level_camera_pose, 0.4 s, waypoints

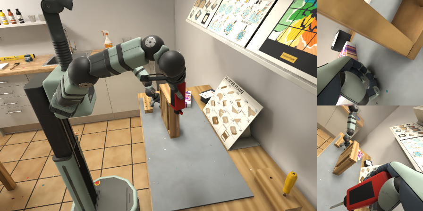R 35 343 626, 2 99 15, 22 -15 96, 25, tips -16 18 97, 19 50 103, 7 61 105, -11 61 102. L -5 808 1237, -2 99 17, -100 -1 -8, 0, tips 15 -32 90, 16 -44 91, 5 -37 60, -8 -34 54. Base. Camera 816, -3 53 85, 100 7 0
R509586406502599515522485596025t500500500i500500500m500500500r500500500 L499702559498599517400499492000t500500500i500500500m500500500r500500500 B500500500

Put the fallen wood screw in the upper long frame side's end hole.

R509586406502599515522485596010t525546481i497480489m497485495r502490497 L499700559t501496498i500503499m500500495r500500498
